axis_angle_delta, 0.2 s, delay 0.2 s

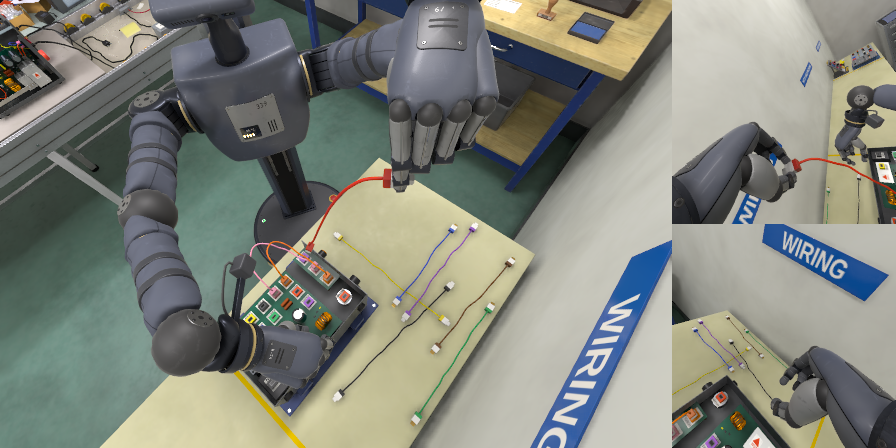R 682 0 309, -21 17 -96, 63 77 0, 11, tips 15 28 124, 15 66 125, 6 43 74, -10 40 66, -22 39 59. L 610 157 611, 27 -13 -95, -86 42 -30, 5, tips 16 -32 124, 16 -58 125, 6 -45 63, -10 -43 56, -22 -42 51. Base. Camera 762 62 862, -44 6 -90, 30 95 -8

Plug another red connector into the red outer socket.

right position: 0.0 0.0 0.0; gripper: 1.1; thumb: 0.0 0.0 0.0; index: 0.0 0.0 0.0; middle: 0.0 0.0 0.0; little: 0.0 0.0 0.0
left position: 0.5 -2.2 0.5; rotation: -0.03 -0.75 0.66 0.8; gripper: 0.0; thumb: 0.1 -1.1 -0.3; index: 0.2 1.1 -0.4; middle: 0.0 0.0 0.0; ring: 0.0 0.1 0.0; little: 0.1 0.0 0.0
base: 0.0 0.0 0.0
